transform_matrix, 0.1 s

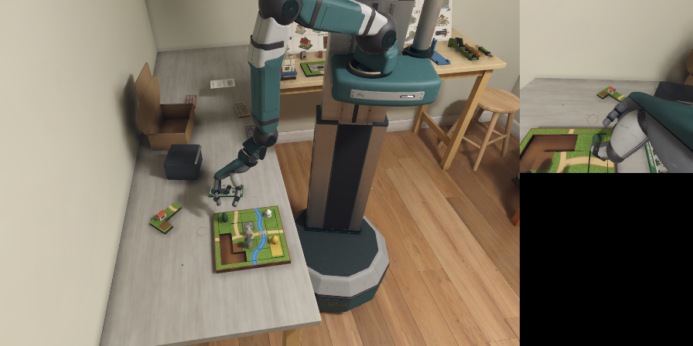R 380 -409 88, 58 2 -81, -12 -99 -11, 21, tips 15 21 124, 15 72 126, 7 43 74. Base. Camera 1085 -210 863, -73 -10 -67, -11 99 -3
matrix: 0.804 -0.124 0.582 0.380 -0.167 -0.986 0.020 -0.409 0.571 -0.113 -0.813 0.088; gripper: 0.021; thumb: 0.015 0.021 0.124; index: 0.015 0.072 0.126; middle: 0.007 0.043 0.074
base: 0.000 0.000 0.000

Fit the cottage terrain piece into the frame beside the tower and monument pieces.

matrix: 0.782 -0.218 0.585 0.376 -0.271 -0.963 0.004 -0.473 0.562 -0.161 -0.811 0.089; gripper: 0.022; middle: 0.006 0.044 0.074
